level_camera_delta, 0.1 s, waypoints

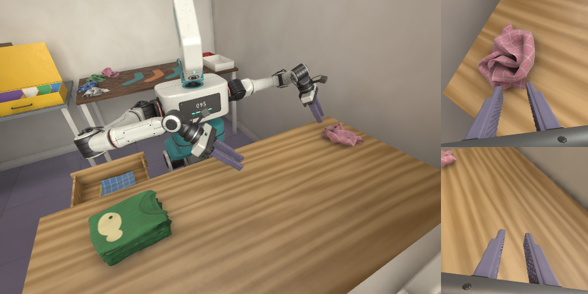R 36 479 566, 78 61 -10, -13 0 -99, 33. L 467 536 953, 51 86 -6, -42 19 -89, 41. Base. Camera 1450, -3 59 81, 100 6 0

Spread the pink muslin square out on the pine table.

R500500501500500501500 L501501508509519491500 B500500499
